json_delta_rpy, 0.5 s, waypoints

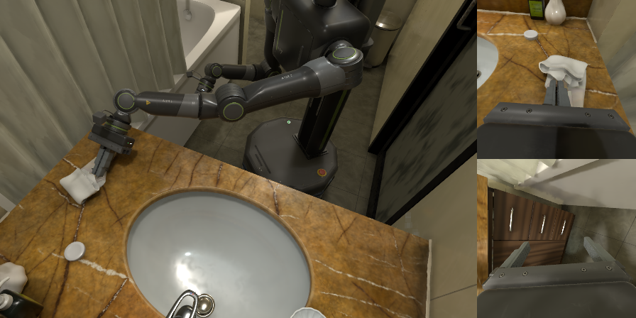R 493 -150 569, 67 47 -57, -19 -63 -75, 110. L 848 231 826, 61 55 -57, 67 -75 0, 4. Camera 679 778 1527, -25 -53 -81, -93 37 4

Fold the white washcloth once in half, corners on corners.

{"right": {"position": {"x": 0.1, "y": -0.1, "z": -0.2}, "rotation": {"roll": -0.1, "pitch": 0.0, "yaw": 0.0}}, "left": {"position": {"x": -45.8, "y": -17.1, "z": 20.0}, "rotation": {"roll": -0.5, "pitch": 0.2, "yaw": 0.0}, "grip": 0.04}}
